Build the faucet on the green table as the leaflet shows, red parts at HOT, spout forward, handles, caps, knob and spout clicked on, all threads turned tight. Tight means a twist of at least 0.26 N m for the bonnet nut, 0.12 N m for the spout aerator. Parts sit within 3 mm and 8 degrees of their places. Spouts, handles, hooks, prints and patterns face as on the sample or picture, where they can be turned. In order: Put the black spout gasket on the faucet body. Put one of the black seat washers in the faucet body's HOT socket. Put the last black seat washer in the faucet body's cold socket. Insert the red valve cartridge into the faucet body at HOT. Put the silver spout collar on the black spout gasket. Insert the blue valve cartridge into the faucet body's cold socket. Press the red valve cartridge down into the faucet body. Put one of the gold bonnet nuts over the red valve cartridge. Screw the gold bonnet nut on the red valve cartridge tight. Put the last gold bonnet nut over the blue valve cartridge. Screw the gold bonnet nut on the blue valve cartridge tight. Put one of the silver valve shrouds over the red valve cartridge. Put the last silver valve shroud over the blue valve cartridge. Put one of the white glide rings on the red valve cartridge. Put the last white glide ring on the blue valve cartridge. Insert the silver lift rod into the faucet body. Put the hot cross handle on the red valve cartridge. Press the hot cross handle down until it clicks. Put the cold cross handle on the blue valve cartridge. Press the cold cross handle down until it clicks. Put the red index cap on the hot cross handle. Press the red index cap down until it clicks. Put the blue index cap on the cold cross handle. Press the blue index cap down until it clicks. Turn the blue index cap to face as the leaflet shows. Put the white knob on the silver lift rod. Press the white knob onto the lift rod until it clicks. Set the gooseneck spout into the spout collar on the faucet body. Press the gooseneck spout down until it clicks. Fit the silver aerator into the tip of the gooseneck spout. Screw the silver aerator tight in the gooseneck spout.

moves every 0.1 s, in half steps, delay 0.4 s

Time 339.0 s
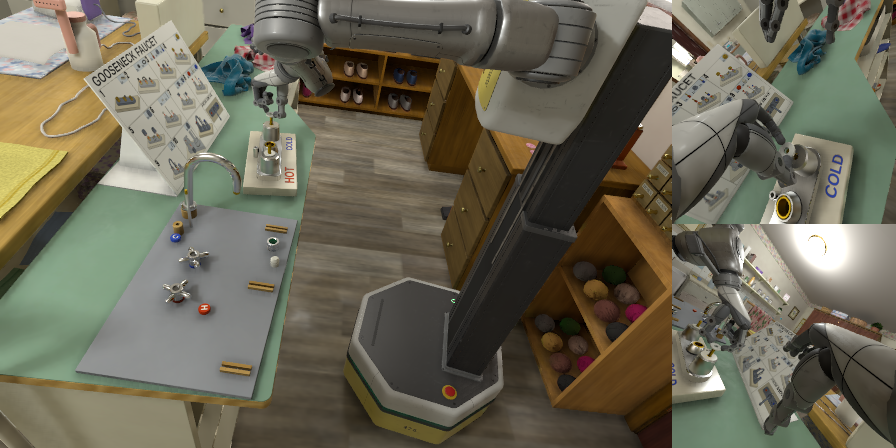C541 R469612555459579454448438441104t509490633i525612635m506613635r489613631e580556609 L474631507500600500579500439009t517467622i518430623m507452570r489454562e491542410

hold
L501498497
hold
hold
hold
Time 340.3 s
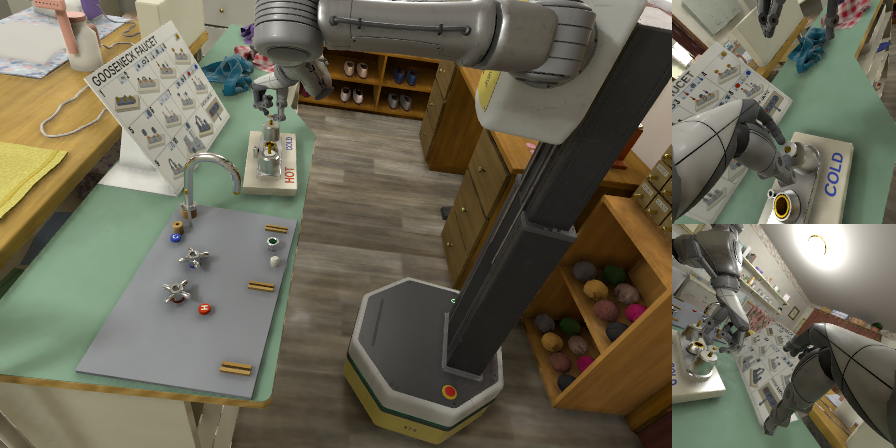C541 R469612555459579454448438441104t509490633i525612635m506613635r489613631e580556609 L473633506500600500579500439009t517466622i518430623m507452570r489454562e491543409

L502520496t501498499r500500501
L503520498
L502516499
hold
Li500503499
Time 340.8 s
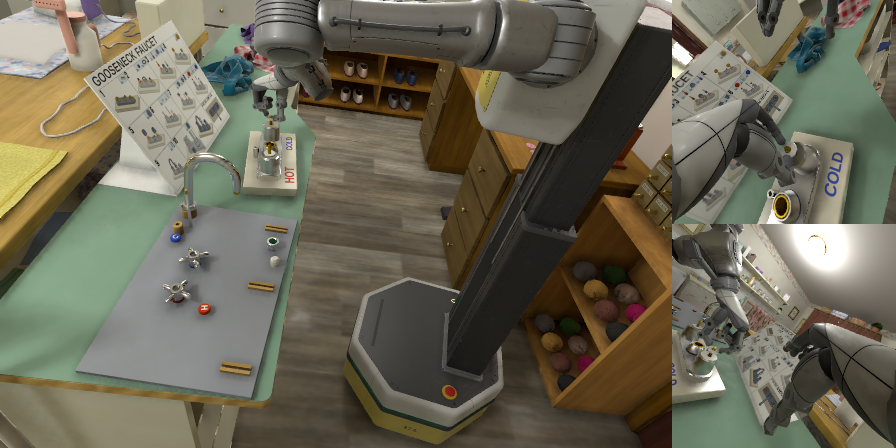C541 R469612555459579454448438441104t509490633i525612635m506613635r489613631e580556609 L473634506500600500579500439008t517466622i518430624m507453573r489455564e491544409

hold
Lt501497499i500504499
Lt500498499i500502499
Lt500499500i500501500
Lt500501500i500499500
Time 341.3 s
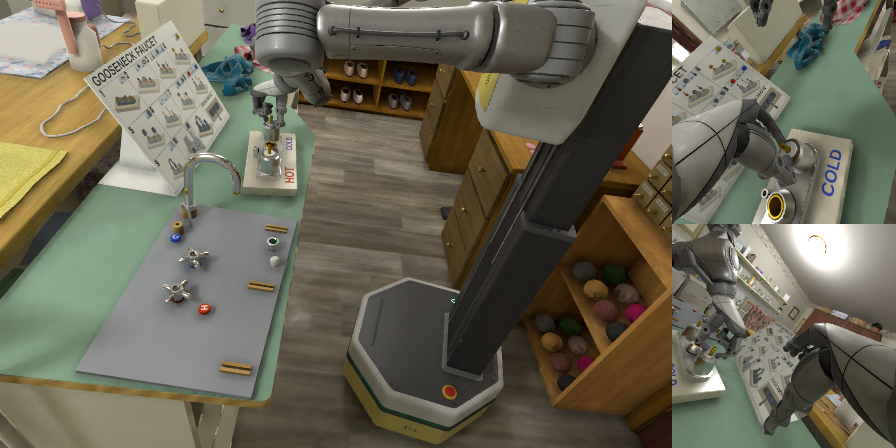C541 R469612555459579454448438441104t509490633i525612635m506613635r489613631e580556609 L473637506500600500579500439008t517466622i518431624m507453573r489455565e491547410

hold
Lt500502500i500498500
Lt500502500
Lt499504500i499496500
Lt499506500i499494500m500500503r500501502
Lt499506500i499496500m500500505r500501504
